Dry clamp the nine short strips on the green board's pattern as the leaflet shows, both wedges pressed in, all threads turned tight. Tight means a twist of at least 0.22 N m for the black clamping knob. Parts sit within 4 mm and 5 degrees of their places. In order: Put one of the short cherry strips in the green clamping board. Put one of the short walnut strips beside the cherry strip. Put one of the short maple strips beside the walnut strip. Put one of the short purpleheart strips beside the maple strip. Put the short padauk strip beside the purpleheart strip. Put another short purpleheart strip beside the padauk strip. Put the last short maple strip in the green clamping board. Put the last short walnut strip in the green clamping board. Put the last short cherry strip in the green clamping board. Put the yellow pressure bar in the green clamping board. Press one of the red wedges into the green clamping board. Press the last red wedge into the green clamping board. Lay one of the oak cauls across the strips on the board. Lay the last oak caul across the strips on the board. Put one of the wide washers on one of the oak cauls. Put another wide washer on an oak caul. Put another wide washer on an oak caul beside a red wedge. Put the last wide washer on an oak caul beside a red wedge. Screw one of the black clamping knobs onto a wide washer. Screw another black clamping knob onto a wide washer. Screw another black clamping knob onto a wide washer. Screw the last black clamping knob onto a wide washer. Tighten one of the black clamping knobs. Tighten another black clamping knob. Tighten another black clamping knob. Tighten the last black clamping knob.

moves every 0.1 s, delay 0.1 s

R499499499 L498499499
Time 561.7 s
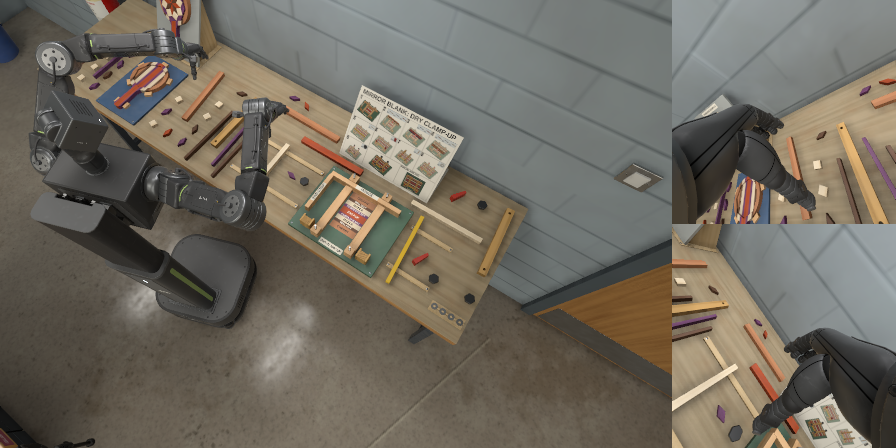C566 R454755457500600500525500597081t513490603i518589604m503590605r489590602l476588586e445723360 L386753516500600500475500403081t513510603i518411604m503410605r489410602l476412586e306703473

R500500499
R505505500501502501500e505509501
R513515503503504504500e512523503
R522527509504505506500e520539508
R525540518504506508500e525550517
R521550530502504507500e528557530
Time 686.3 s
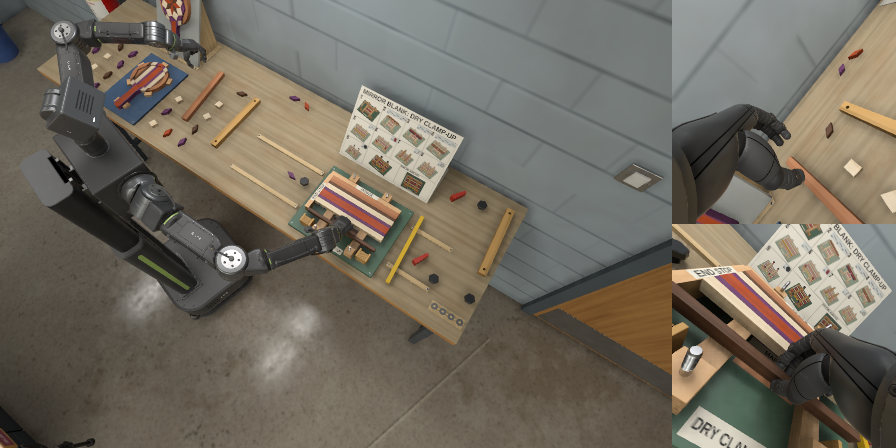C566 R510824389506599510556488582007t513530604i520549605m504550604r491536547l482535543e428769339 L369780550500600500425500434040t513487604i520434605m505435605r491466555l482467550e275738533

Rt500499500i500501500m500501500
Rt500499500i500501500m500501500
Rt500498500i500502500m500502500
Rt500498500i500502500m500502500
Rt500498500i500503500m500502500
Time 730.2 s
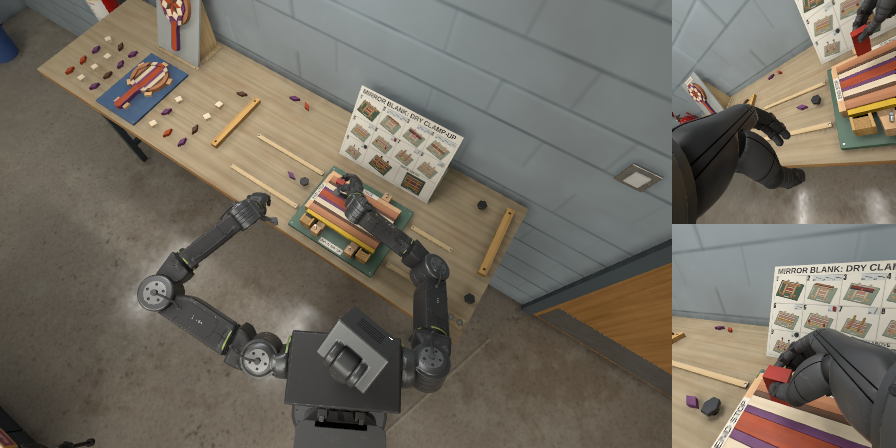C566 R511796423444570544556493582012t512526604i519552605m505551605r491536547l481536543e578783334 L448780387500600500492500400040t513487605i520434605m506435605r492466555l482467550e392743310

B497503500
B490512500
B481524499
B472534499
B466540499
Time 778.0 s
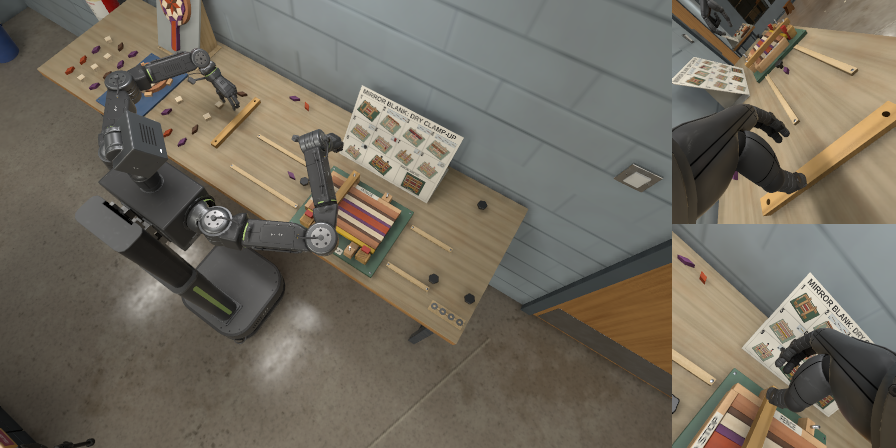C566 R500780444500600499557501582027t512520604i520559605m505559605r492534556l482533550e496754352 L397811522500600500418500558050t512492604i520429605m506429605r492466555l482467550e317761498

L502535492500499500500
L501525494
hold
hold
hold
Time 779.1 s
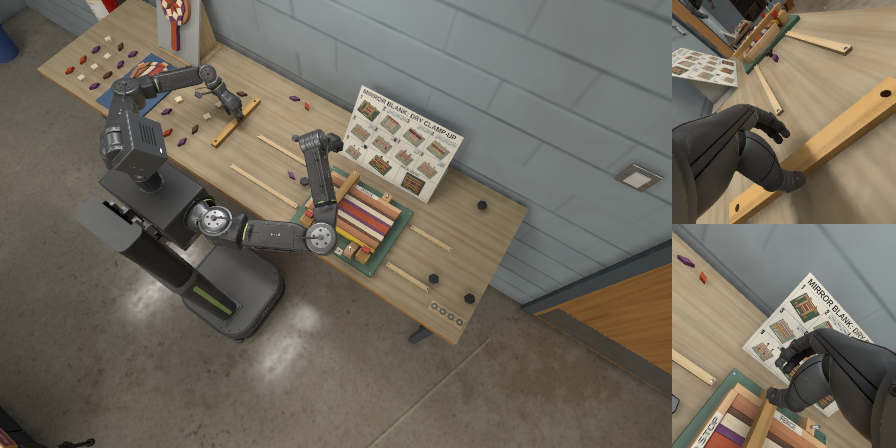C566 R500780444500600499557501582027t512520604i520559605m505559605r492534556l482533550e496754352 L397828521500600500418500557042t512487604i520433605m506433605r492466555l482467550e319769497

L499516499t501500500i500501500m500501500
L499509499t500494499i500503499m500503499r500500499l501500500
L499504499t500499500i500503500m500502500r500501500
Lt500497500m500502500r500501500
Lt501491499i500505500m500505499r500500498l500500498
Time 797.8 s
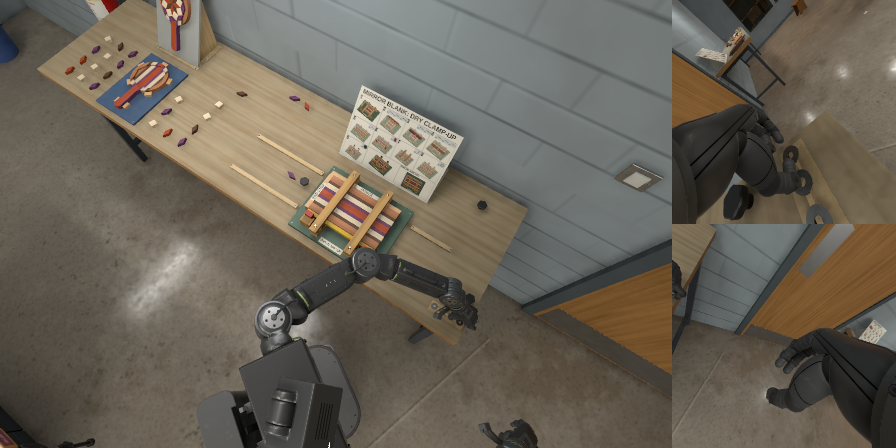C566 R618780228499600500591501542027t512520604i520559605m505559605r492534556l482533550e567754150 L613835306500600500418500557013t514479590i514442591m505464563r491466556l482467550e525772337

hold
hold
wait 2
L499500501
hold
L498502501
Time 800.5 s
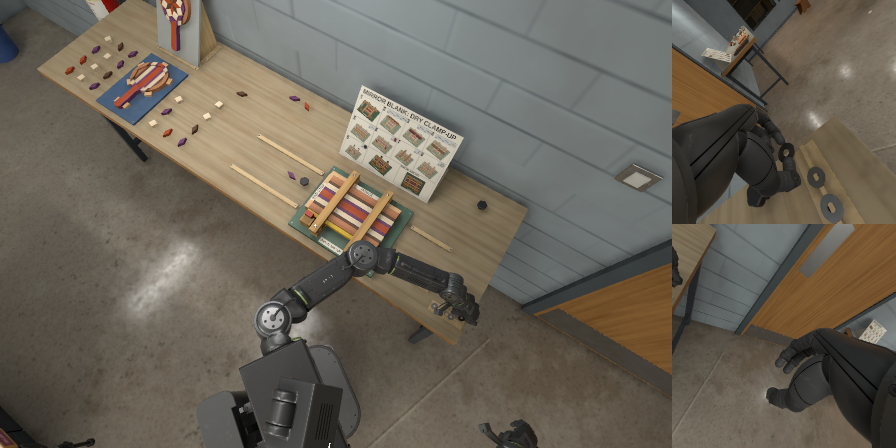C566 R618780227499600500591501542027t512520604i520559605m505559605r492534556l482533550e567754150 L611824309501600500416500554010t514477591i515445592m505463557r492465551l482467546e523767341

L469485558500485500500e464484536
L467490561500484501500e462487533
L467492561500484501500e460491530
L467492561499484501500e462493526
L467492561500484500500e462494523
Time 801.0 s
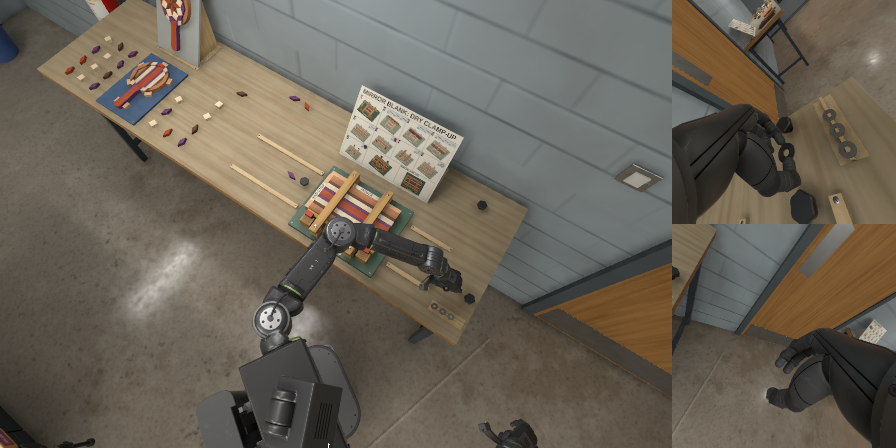C566 R618780228499600500591501542027t512520604i520559605m505559605r492534556l482533550e567754150 L598818334501600501406500533010t514477591i515445592m505463557r492465551l482467546e507759357

L467491561500484500500e462493520
L467492561500484501500e465495516
L468491561500484501500e466495514
L468491561500485501500e469495511
L468492561500484500500
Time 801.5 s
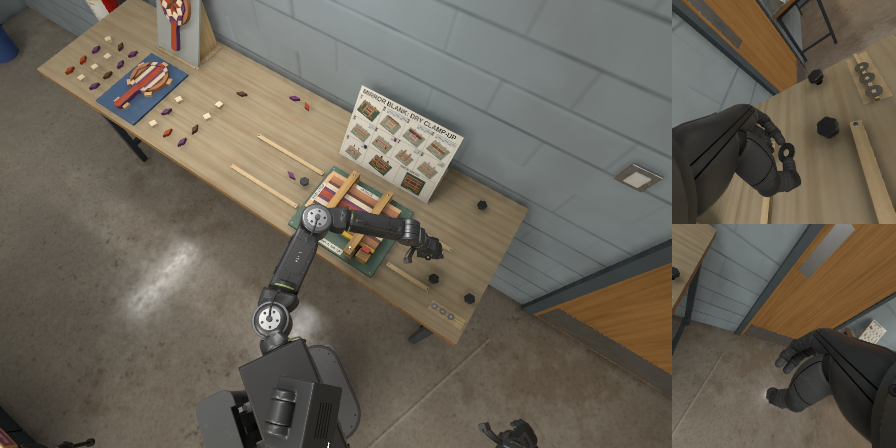C566 R618780228499600500591501542027t512520604i520559605m505559605r492534556l482533550e567754150 L585815361500600500400500510010t514477591i515445592m505463557r492465551l482467546e490756366

L468492560500484500500
L468492560500484500500
L468491560500484500500
L468491560500484500500
L468492560501484500500e485498503
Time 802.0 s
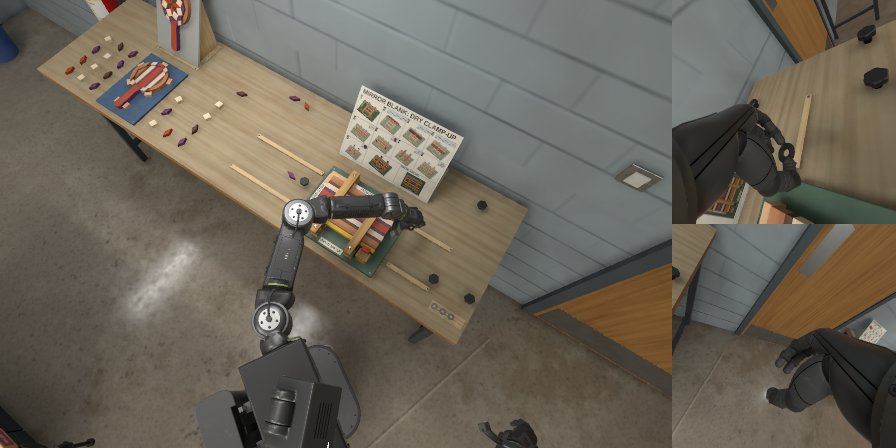C566 R618780228499600500591501542027t512520604i520559605m505559605r492534556l482533550e567754150 L570811390500600500401500483010t514477591i515445592m505463557r492465551l482467546e475756370

L468492560501484500500e489498502
L468491560501484500500e492498501
L468491560501484500500e498500501
L470491557500485500500e502499500
L478494539500490500500
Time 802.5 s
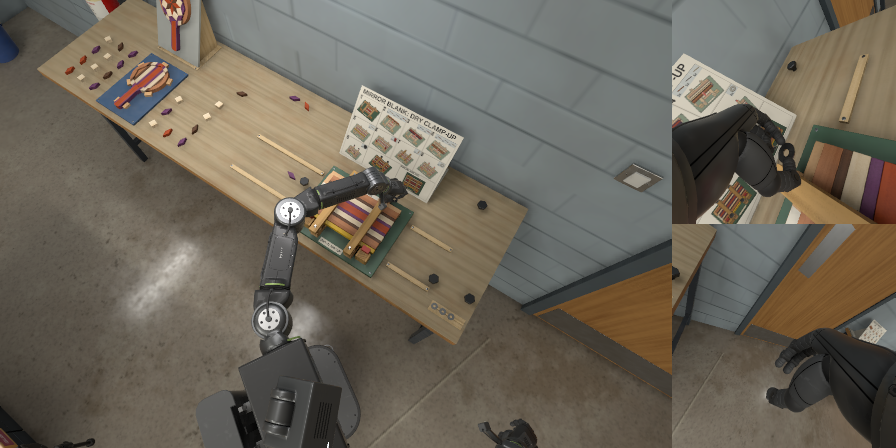C566 R618780228499600500591501542027t512520604i520559605m505559605r492534556l482533550e567754150 L558808414501600500407500463010t514477591i515445592m505463557r492465551l482467546e471755370

L489496519
L496498505501498501500
L499499500
hold
L500499498501500500500
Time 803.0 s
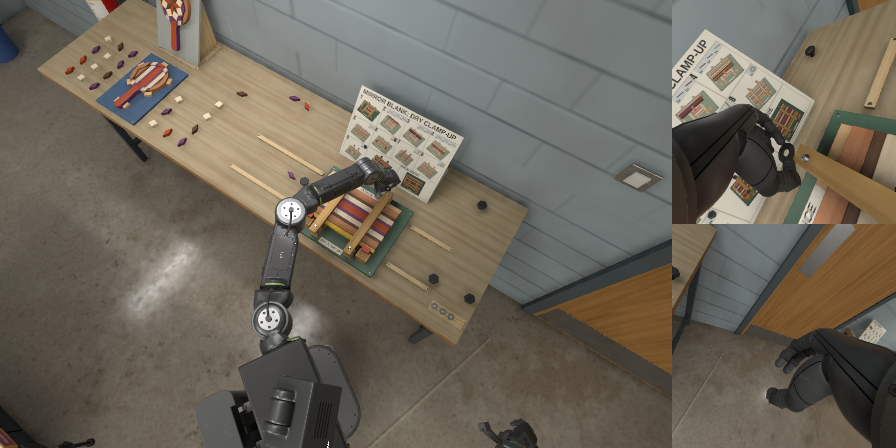C566 R618780228499600500591501542027t512520604i520559605m505559605r492534556l482533550e567754150 L554807422500600500410500456010t514477591i515445592m505463557r492465551l482467546e472755370

hold
L499499499
L499502499
L501513500
L503525500500501500500
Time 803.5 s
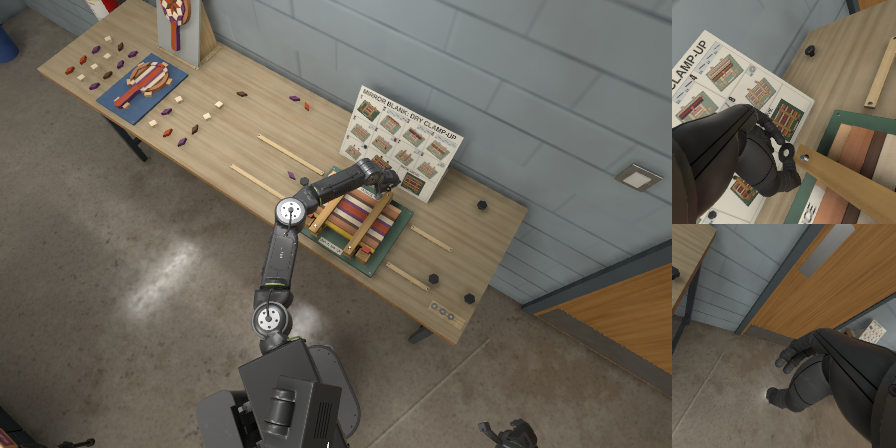C566 R618780228499600500591501542027t512520604i520559605m505559605r492534556l482533550e567754150 L554807422500600500410500456010t514477591i515445592m505463557r492465551l482467546e471755370

L503525500
L502517499
L500507499
hold
hold
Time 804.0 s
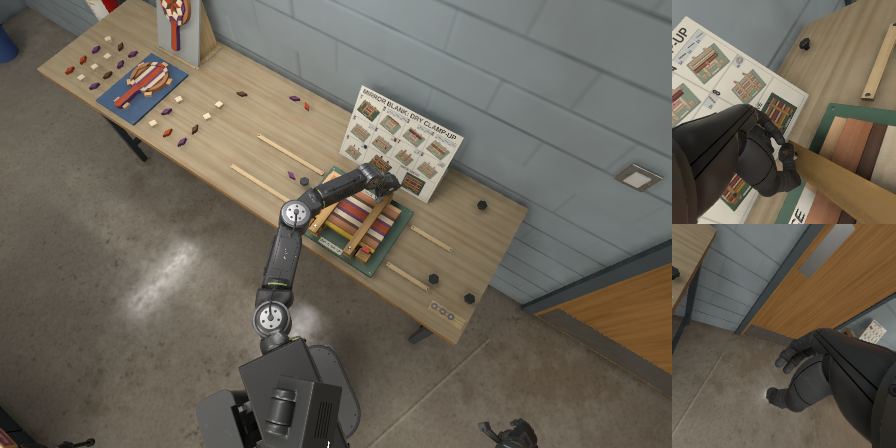C566 R618780228499600500591501542027t512520604i520559605m505559605r492534556l482533550e567754150 L555815422500600500410500457010t514477591i515445592m505463557r492465551l482467546e474758370

hold
hold
hold
L499499498
L499499497
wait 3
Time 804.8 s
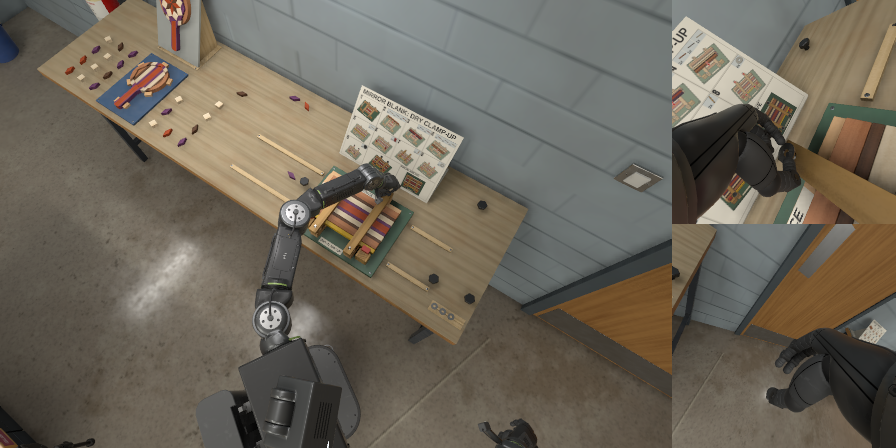C566 R618780228499600500591501542027t512520604i520559605m505559605r492534556l482533550e567754150 L555815421500600500410500457010t514477591i515445592m505463557r492465551l482467546e474758370

L500500499
L500501500
L499502500
L499503499
L499503499
hold
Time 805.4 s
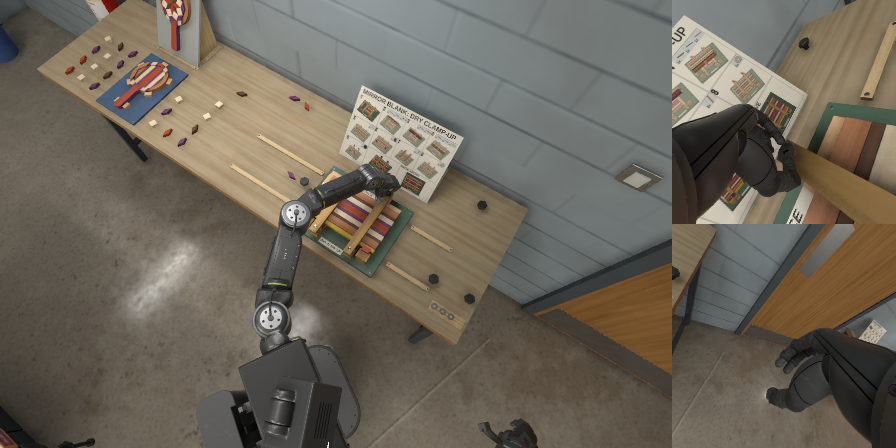C566 R618780228499600500591501542027t512520604i520559605m505559605r492534556l482533550e567754150 L555816422500600500410500457010t514477591i515445592m505463557r492465551l482467546e474759370

hold
hold
L500498499
L500496499
L500496500
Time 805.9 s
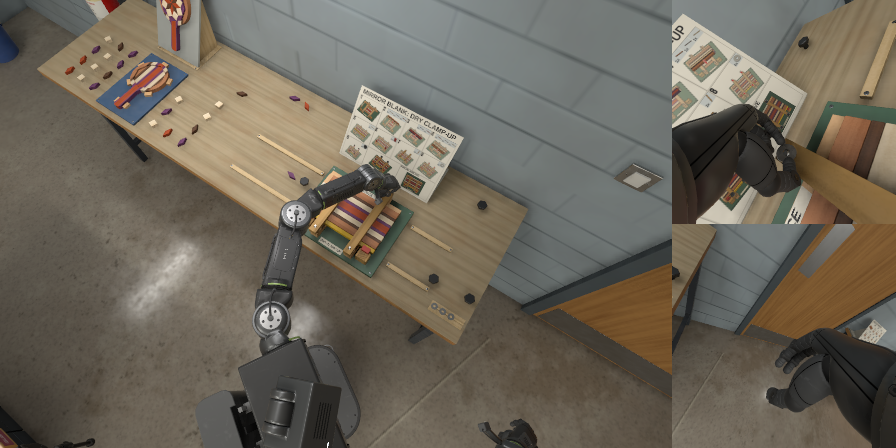C566 R618780228499600500591501542027t512520604i520559605m505559605r492534556l482533550e567754150 L555817422500600500410500457010t514477591i515446592m505463557r492465551l482467546e474759370

L500496501
L500498500t501496498i500502500r500500499
L500500500
L500502499i500501499
L500503500t500497499i500501499
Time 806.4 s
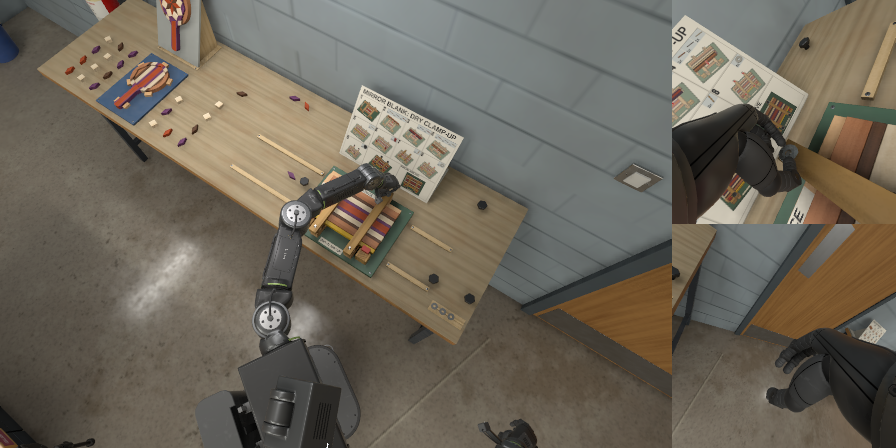C566 R618780228499600500591501542027t512520604i520559605m505559605r492534556l482533550e567754150 L555816422500600500410500457008t515477590i515448591m505463557r492466551l482467546e475759370

hold
hold
hold
L500500500
hold
hold
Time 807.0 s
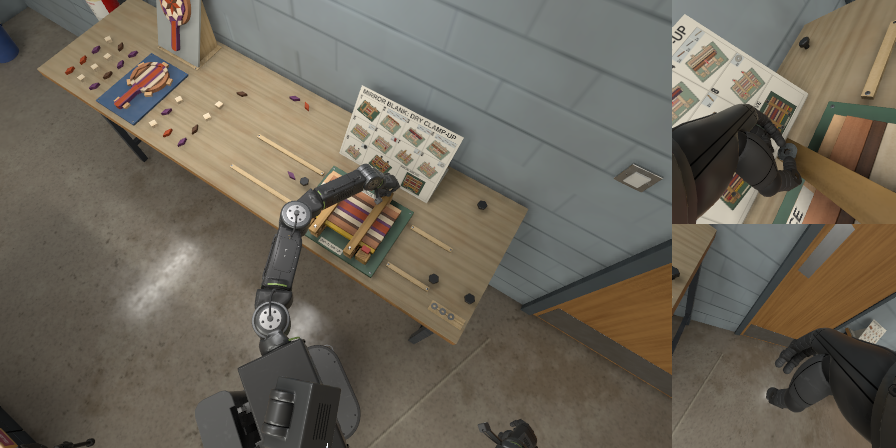C566 R618780228499600500591501542027t512520604i520559605m505559605r492534556l482533550e567754150 L555816422500600500410500457008t515477591i515449590m505464557r492466551l482467546e475759370

hold
hold
L499500500
hold
hold
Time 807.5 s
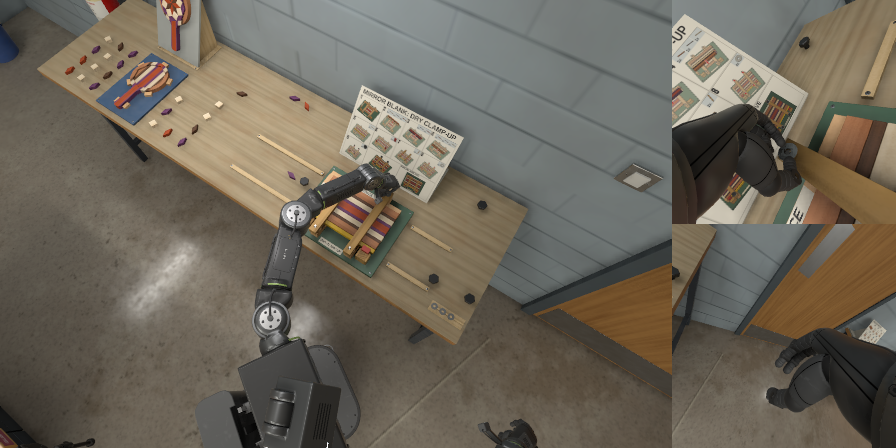C566 R618780228499600500591501542027t512520604i520559605m505559605r492534556l482533550e567754150 L555816422500600500410500457008t515476591i515449590m505464557r492466551l482467546e475759370

L500500499
hold
Lt499499499i499498500m500500501r500500501l500500501
Lt499502500i499494501m500500502r500501502
Lt499505500i499492501r500502503l500500501
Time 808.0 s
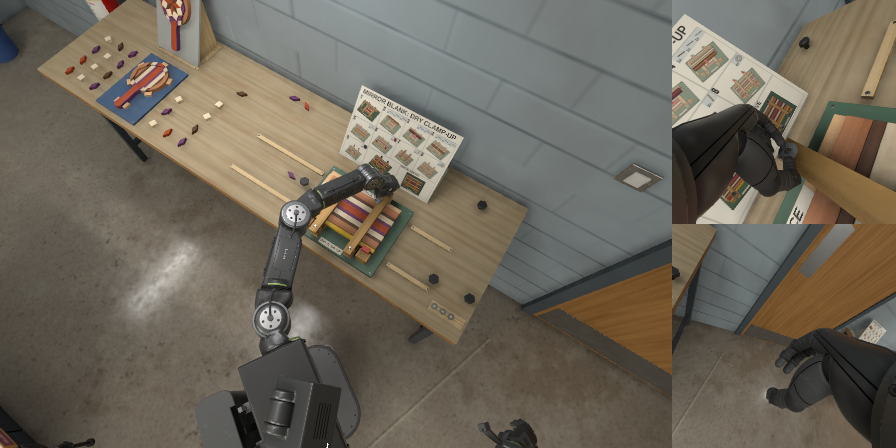C566 R618780228499600500591501542027t512520604i520559605m505559605r492534556l482533550e567754150 L555816422500600500410500457008t515476591i515448590m505464558r492466551l482467546e474759370

Lt499505501m500500504r500501503l500500501
L499499499t500503500l500500501
Ll500500501
Lr500499501l500500501
Ll500500501
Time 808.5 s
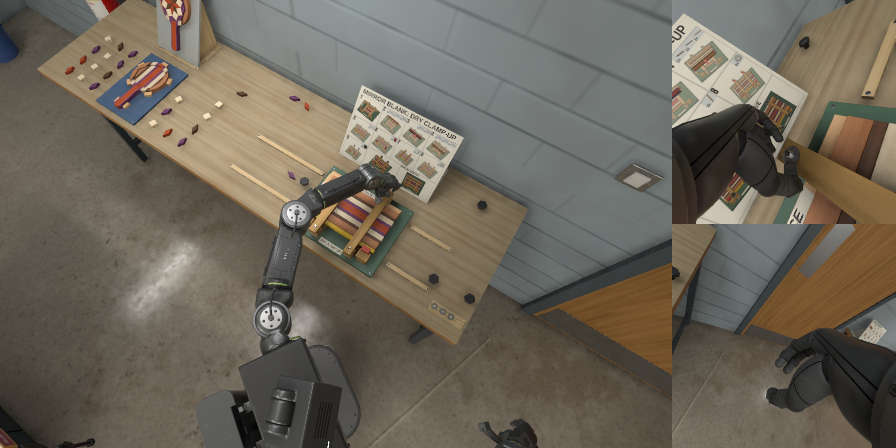C566 R618780228499600500591501542027t512520604i520559605m505559605r492534556l482533550e567754150 L555816422500600500410500457017t514481591i514440591m505464562r492467554l482467548e475759370

Ll500500501
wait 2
L499486499l501501501
L499472499t500497500i500502500
L501458496500501500500i500502499
L503456490500502500500t500498500i500502500
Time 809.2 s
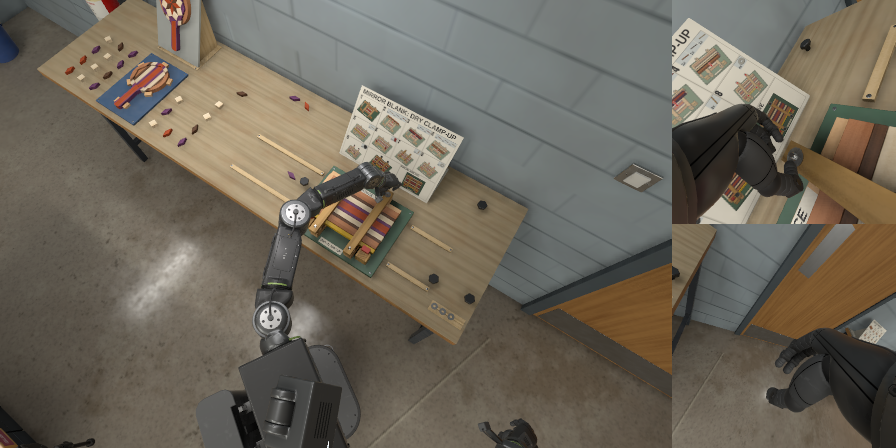C566 R618780228499600500591501542027t512520604i520559605m505559605r492534556l482533550e567754150 L555813422500600500410500457016t514481591i514441591m505464562r492466555l482467550e474758370

L511467473500507500500
L519483457500511500500t500499499i500502499m500500498r500500498l500500498
L524496445500515500500t500501500i500501500m500499500r499500500l500499500e500495499
L526501440500516500500t500500501i500500501m500500501r500500501l500500501
L526503439499516500500t500500501i500499501r500500501l500500501
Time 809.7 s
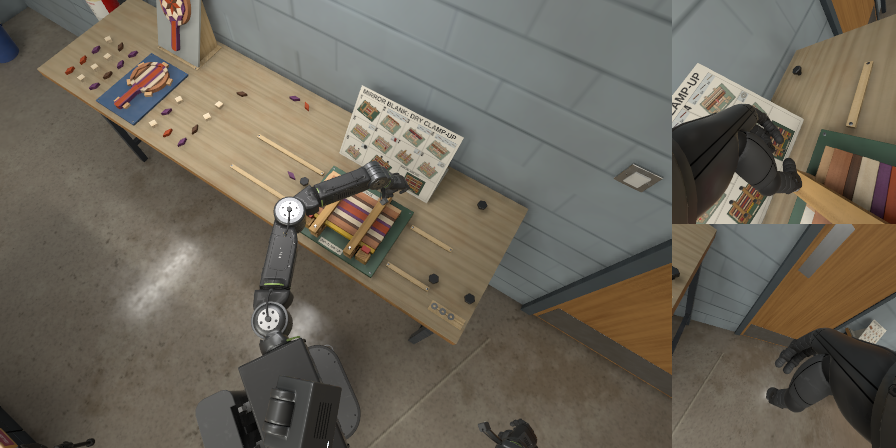C566 R618780228499600500591501542027t512520604i520559605m505559605r492534556l482533550e567754150 L562801408500600501405500470013t514479590i514443591m505463562r491466555l482467549e472753370

L526503439499516500500
L526504439499516500500
L527504439499517500500
L527504439499517500500e523498495
L527503439499516500500
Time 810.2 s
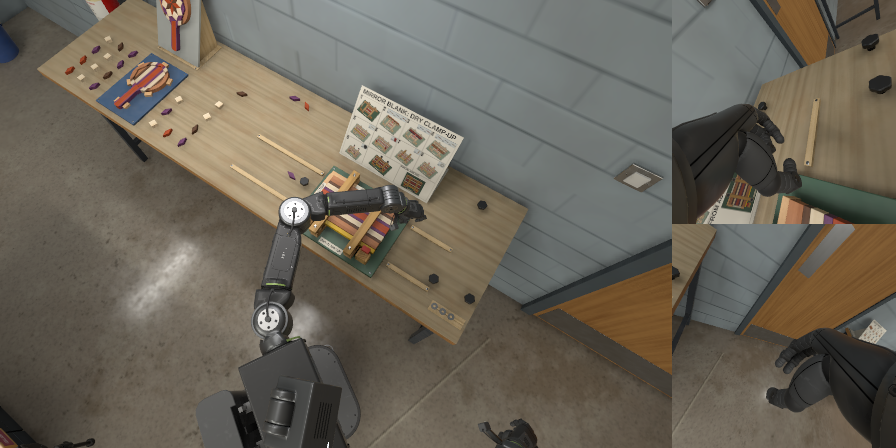C566 R618780228499600500591501542027t512520604i520559605m505559605r492534556l482533550e567754150 L572803384500600501400500491013t514478591i514442592m505464563r492466556l482467550e476754370

L526503439500516500500
L525503439500516500500
L526503440499516500500
L526503440499516500500
L526504440499516499500e535501486
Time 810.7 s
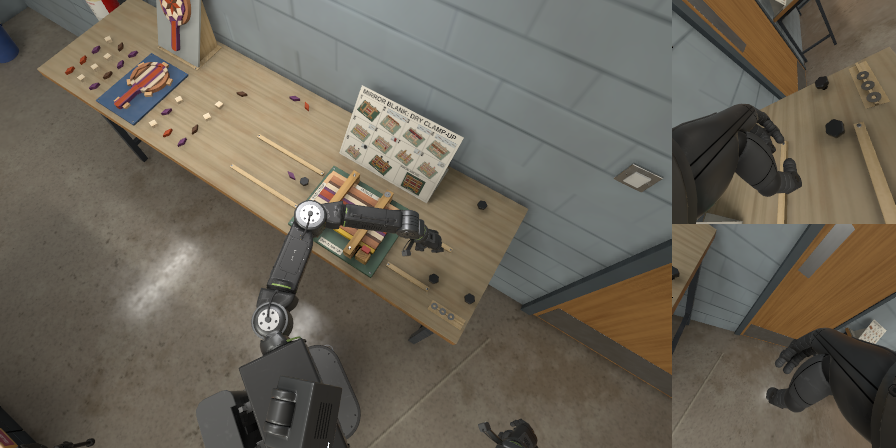C566 R618780228499600500591501542027t512520604i520559605m505559605r492534556l482533550e567754150 L584804358500600501401499515013t514478591i514442592m505464563r492466555l482467550e487753367

L526503440500516499500
L526503440500516499500
L526504440500516500500
L526505440499516500500
L525508442499515500500e538509472
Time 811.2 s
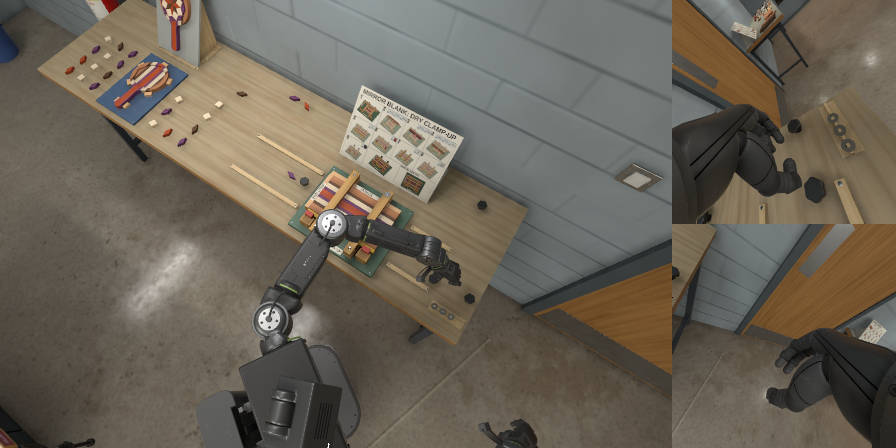C566 R618780228499600500591501542027t512520604i520559605m505559605r492534556l482533550e567754150 L597806329499600501409499541013t514478591i514442592m505464563r492466555l482467550e507755357

L522518449499514499500e535511472
L518530458500511499500e530518473
L511541472500508499500e522525478
L505545485
L501533495
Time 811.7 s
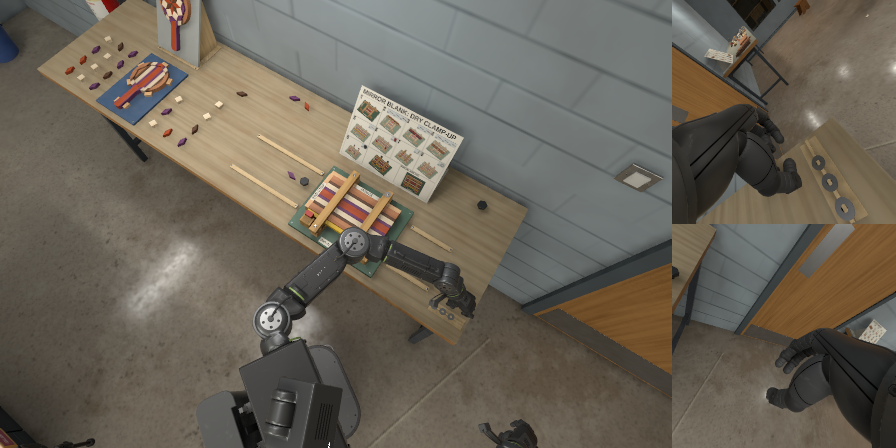C566 R618780227499600500591501542027t512520604i520559605m505559605r492534556l482533550e567754150 L606816311499600500417499556013t514478591i514442592m505464563r492466555l482467550e518760348

L499518499
L498505500
hold
hold
hold
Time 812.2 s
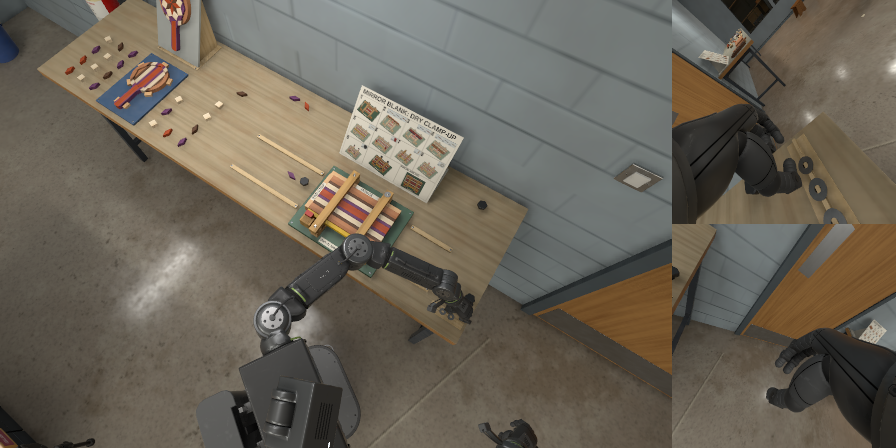C566 R618780228499600500591501542027t512520604i520559605m505559605r492534556l482533550e567754150 L606824309500600500418500557013t514478591i514442592m505464563r492466555l482467550e519765346

hold
L498499501
L498499502
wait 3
L498510501
L497521502
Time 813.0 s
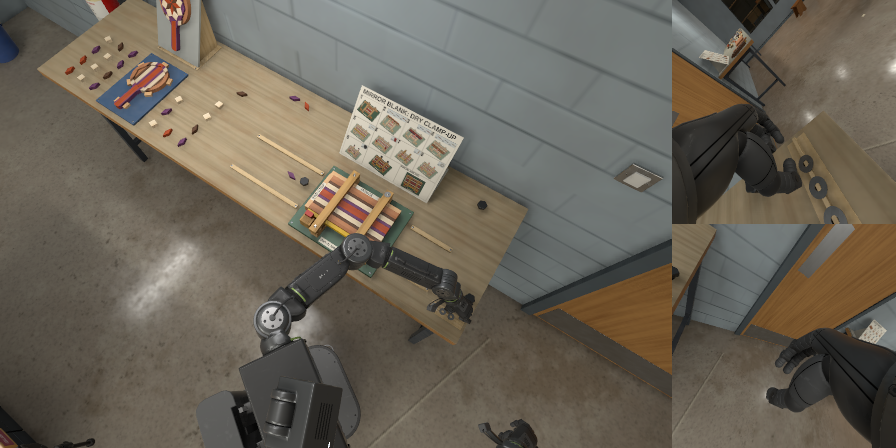C566 R618780228499600500591501542027t512520604i520559605m505559605r492534556l482533550e567754150 L606824310500600500418500557013t514478591i514442592m505464563r492466555l482467550e518766346

L497527501
L498525501
L499519500
L498513500
L498507500
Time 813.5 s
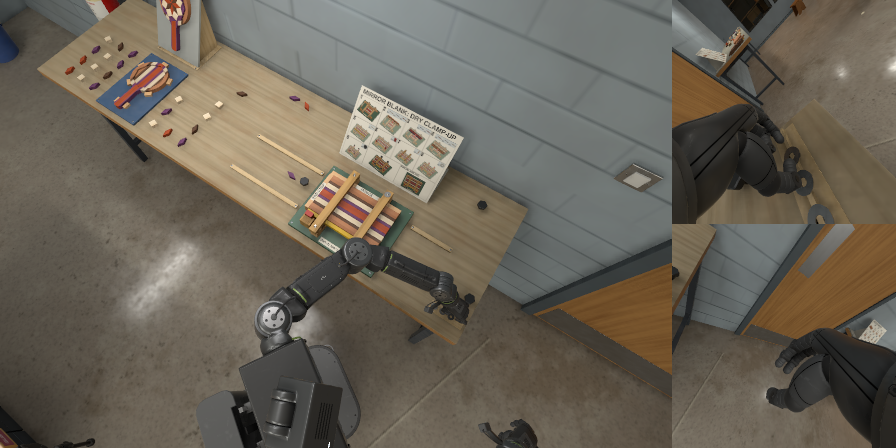C566 R618780228499600500591501542027t512520604i520559605m505559605r492534556l482533550e567754150 L606834310500600500418500557013t514478591i514442592m505464563r492466555l482467550e519772344

hold
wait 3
L499500501
hold
L499501501
L499501500
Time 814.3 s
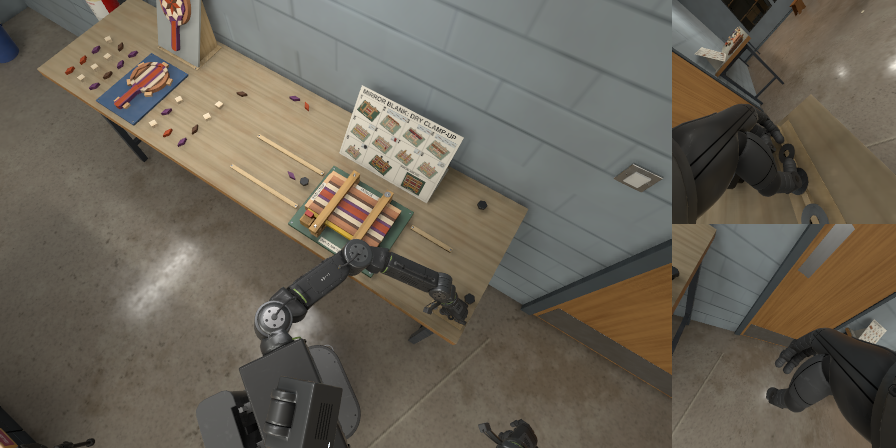C566 R618780228499600500591501542027t512520604i520559605m505559605r492534556l482533550e567754150 L606836310500600500418500557013t514478591i514442592m505464563r492466555l482467550e519772344

hold
Lt500497500i500503500
L499500500t500495500i500505500
Lt500499500i500501500
Lt500498499i500502499m500500498r500500499l500500499
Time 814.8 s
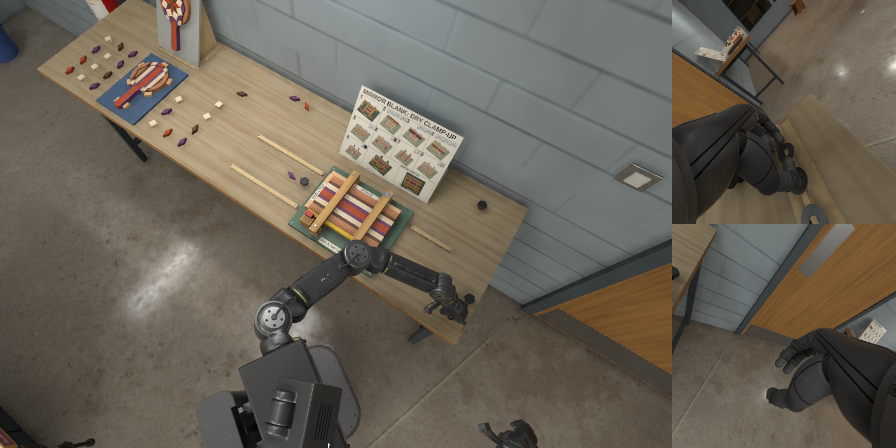C566 R618780228499600500591501542027t512520604i520559605m505559605r492534556l482533550e567754150 L606836310500600500418500557010t514476591i514445592m505464563r492466555l482467550e519773344

Lm500500497r500500497l500500498
hold
Lt500497499i500503499m500500497r500500498l501500498
Lr500499498l501499498
Lm500500498
hold
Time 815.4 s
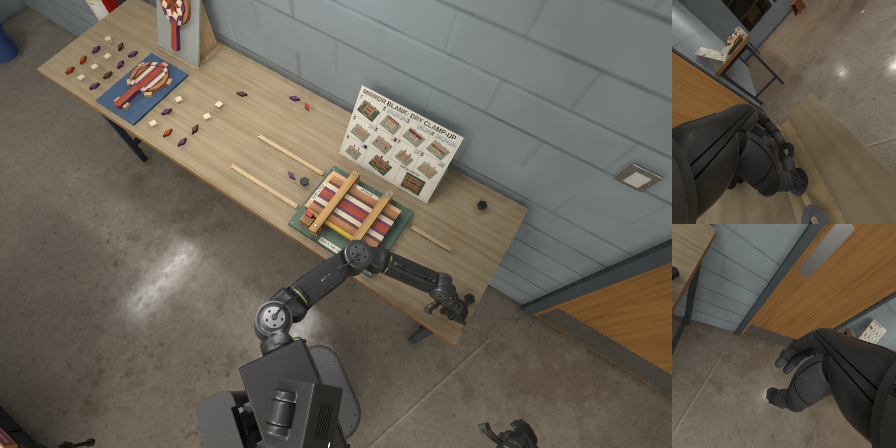C566 R618780228499600500591501542027t512520604i520559605m505559605r492534556l482533550e567754150 L606836310500600500418500557010t514476591i514445592m505464558r492465551l482466546e519773344

hold
L498495500
L498489500
L498475500
L499461501
L498451501
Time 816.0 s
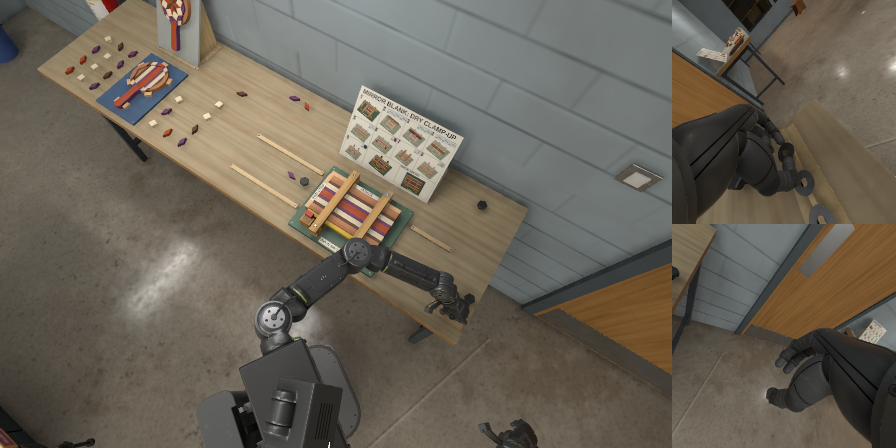C566 R618780228499600500591501542027t512520604i520559605m505559605r492534556l482533550e567754150 L606830310500600500418500557010t514476591i514445592m505464557r492465551l482466546e518769346

L499447502
L498448511e498475507
L498454523e494478508
L497466540500501500500e492487509
L496480554e490497509
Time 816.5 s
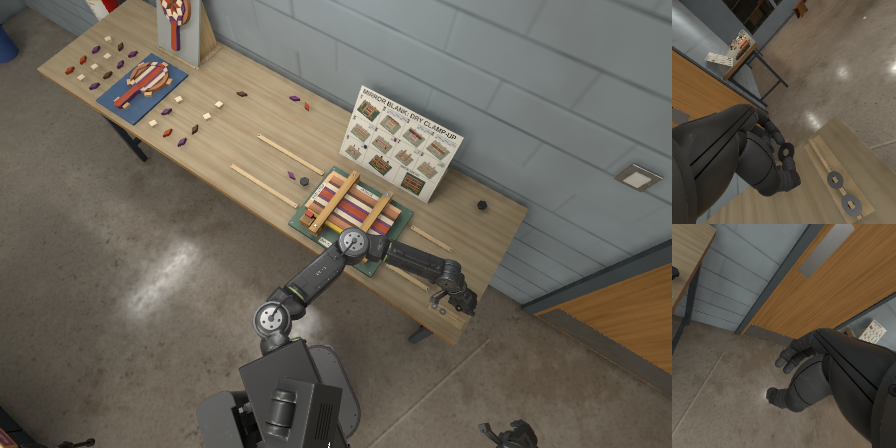C566 R618780227499600500591501542027t512520604i520559605m505559605r492534556l482533550e567754150 L606809317500600500418500557010t514476591i514445592m505464557r492465551l482466546e516759350

L495492563e494502507
L496497563500501500500
L497499544
L497499522
hold
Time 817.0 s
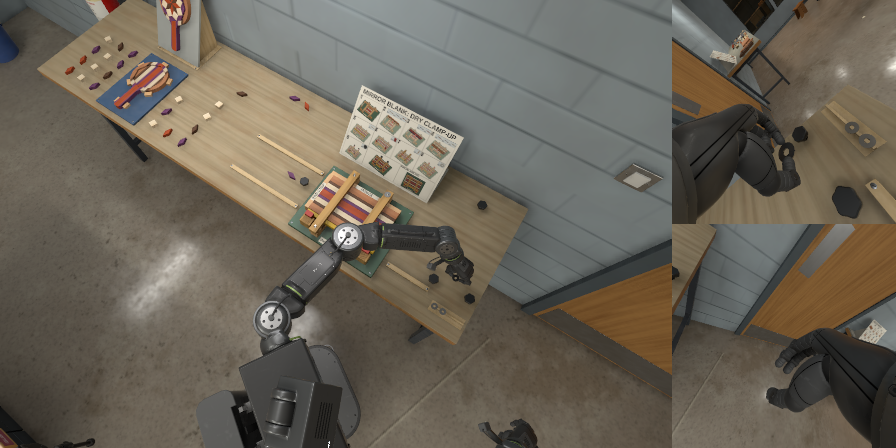C566 R618780228499600500591501542027t512520604i520559605m505559605r492534556l482533550e567754150 L605807339500600500419500558009t514476591i514445592m505464557r492465551l482466546e513760352

hold
hold
L499500500
hold
B501502503
B504508513
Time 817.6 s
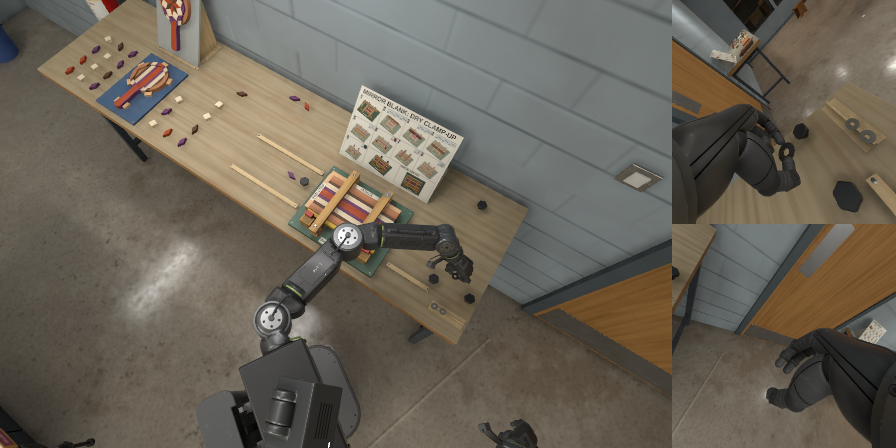C566 R618780228499600500591501542027t512520604i520559605m505559605r492534556l482533550e567754150 L605807339500600500419500558009t514476591i514445592m505464557r492465551l482466546e513760352

B508517528
B511526542
B514533554
B517539563
B519544570
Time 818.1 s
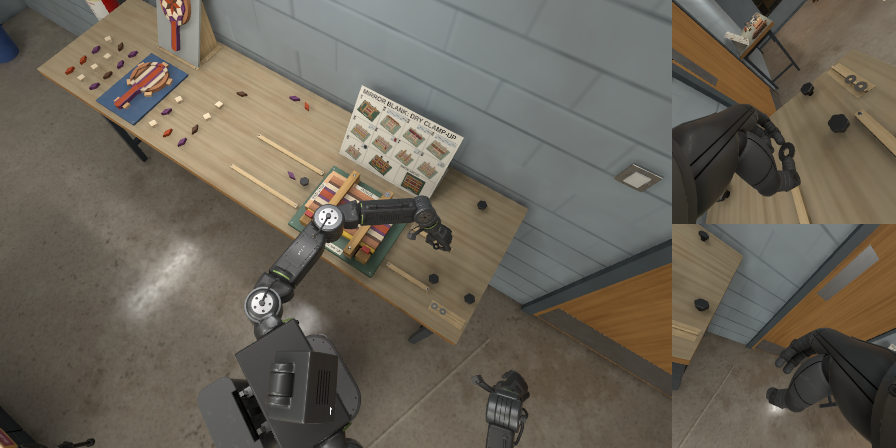C566 R617780269499600500582501557027t512520604i520559605m505559605r492534556l482533550e580754184 L586807377500600500410500544009t514476591i514445592m505464557r492465551l482466546e493760374

B519546573
B519546573
B518544571
B517540565
B515535556
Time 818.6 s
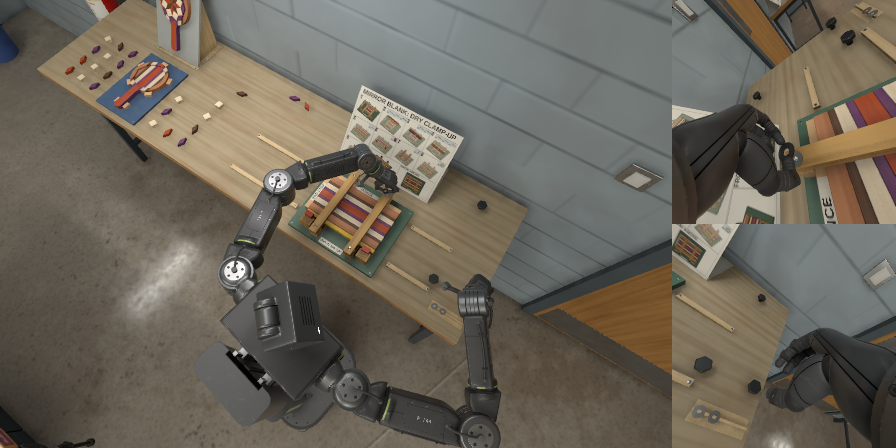C566 R601780332500600499565501576027t512520604i520559605m505559605r492534556l482533550e588754240 L543807428500600500402500519009t514476591i514445592m505464557r492465551l482466546e454760401

B512527544
B508519531
B504510516
hold
hold
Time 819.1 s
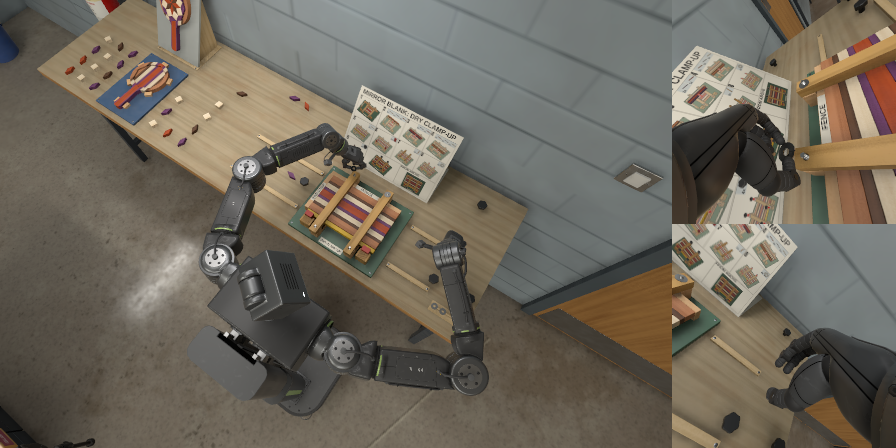C566 R590780355500600499557501582027t512520604i520559605m505559605r492534556l482533550e586754261 L523807444501600500400501509009t514476591i514445592m505464557r492465551l482466546e437760408

hold
hold
hold
Lt501497499i500502499
hold
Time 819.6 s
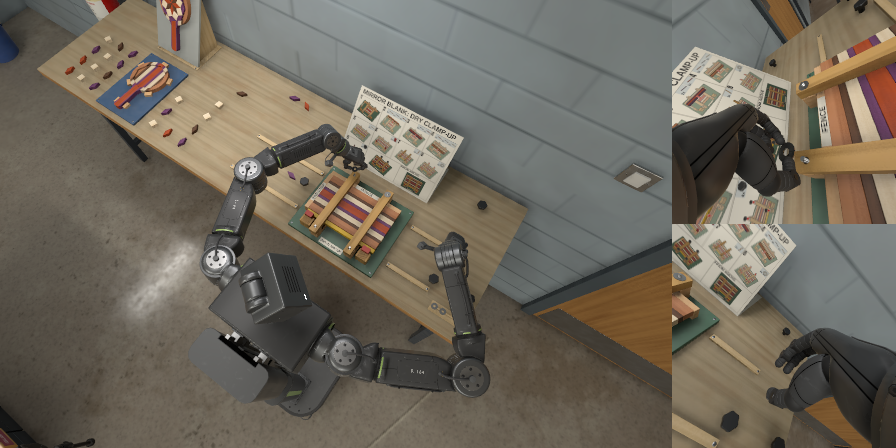C566 R591780354500600499557501582027t512520604i520559605m505559605r492534556l482533550e586754261 L524807443500600500400500509009t514476591i514445592m505464557r492465551l482466546e438760408

hold
hold
hold
hold
L499513499
L499524499500499500500
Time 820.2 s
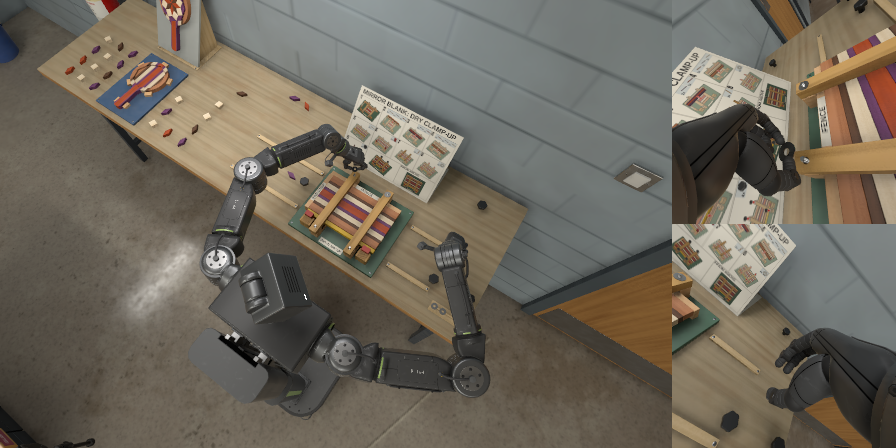C566 R591780354500600499557501582027t512520604i520559605m505559605r492534556l482533550e586754261 L524807443500600500400500509009t514476591i514445592m505464557r492465551l482466546e438760408

L499526499
L499517500
hold
hold
hold
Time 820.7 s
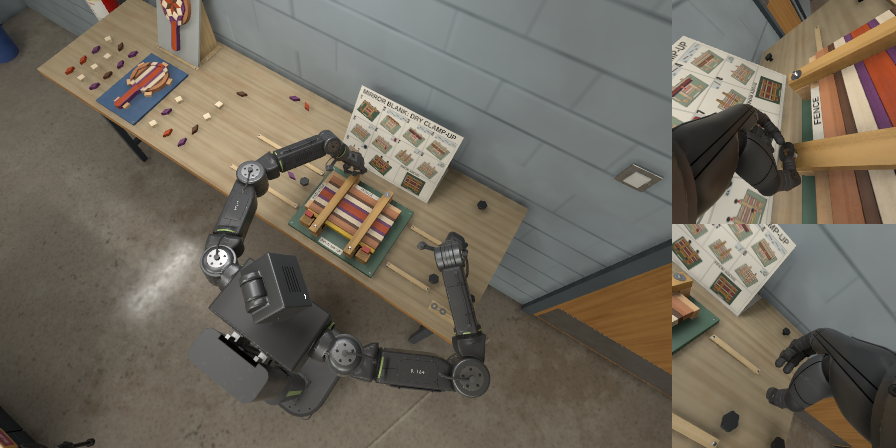C566 R591780354500600499557501582027t512520604i520559605m505559605r492534556l482533550e586754261 L524815443500600500400500508009t515476591i514445592m505464557r492465551l482466546e439765407

hold
hold
L498500499
L498501499
L498503499
L499504499
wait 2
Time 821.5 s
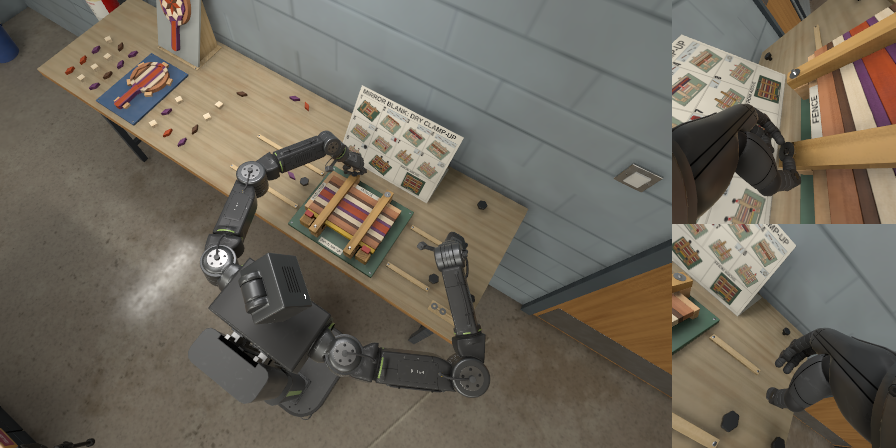C566 R591780354500600499557501582027t512520604i520559605m505559605r492534556l482533550e586754261 L524816443500600500400500508009t515476591i514445592m505464557r492465551l482466546e438765407

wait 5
L499500498
hold
hold
hold
L499501499
